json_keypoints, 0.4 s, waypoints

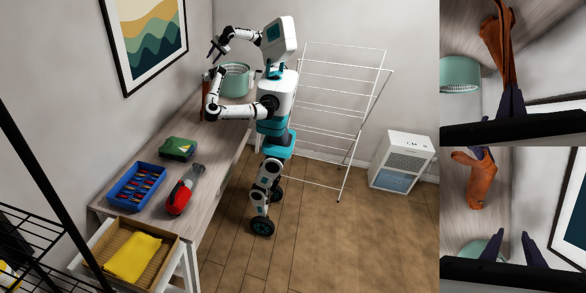R 547 -176 442, 57 -19 -80, 80 -10 60, 46. L 525 -12 357, 63 -57 -54, 68 73 3, 3. Base. Camera -153 1513 1111, 28 -73 -62, -94 -35 0
{"right": {"points": [478.6, -153.0, 538.2, 521.0, -172.2, 422.8, 573.7, -178.9, 462.2]}, "left": {"points": [450.3, 55.8, 420.9, 533.2, -4.0, 357.0, 517.6, -20.5, 356.3]}, "base": [0.0, 0.0, 0.000]}

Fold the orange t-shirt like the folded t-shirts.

{"right": {"points": [467.3, -195.1, 524.6, 502.7, -189.8, 405.0, 560.4, -201.1, 441.5]}, "left": {"points": [442.8, 113.2, 450.7, 511.9, 41.9, 382.6, 495.9, 29.9, 381.9]}, "base": [-0.2, 0.0, 0.000]}
